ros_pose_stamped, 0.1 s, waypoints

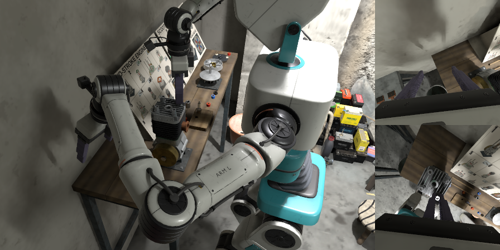R 369 45 258, 1 0 -100, 46 -89 0, 12. L 509 318 230, 41 -7 -91, -18 -98 0, 93. Base. Camera 34 773 824, 29 -70 -65, -92 -39 0
right_pose: {position: {x: 0.3689, y: 0.0448, z: 0.2577}, orientation: {x: -0.972, y: -0.235, z: -0.003, w: 0.001}}
right_gripper: {position: 0.0120}
left_pose: {position: {x: 0.5088, y: 0.3180, z: 0.2296}, orientation: {x: 0.973, y: -0.086, z: 0.215, w: 0.019}}
left_gripper: {position: 0.0928}
base: {forward: 0.0000, left: 0.0000, turn_left: 0.000}

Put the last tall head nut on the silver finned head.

right_pose: {position: {x: 0.3665, y: 0.0435, z: 0.2560}, orientation: {x: -0.996, y: 0.092, z: -0.003, w: 0.001}}
right_gripper: {position: 0.0002}
left_pose: {position: {x: 0.5077, y: 0.3172, z: 0.2302}, orientation: {x: 0.973, y: -0.085, z: 0.216, w: 0.017}}
base: {forward: 0.0000, left: 0.0000, turn_left: -0.001}
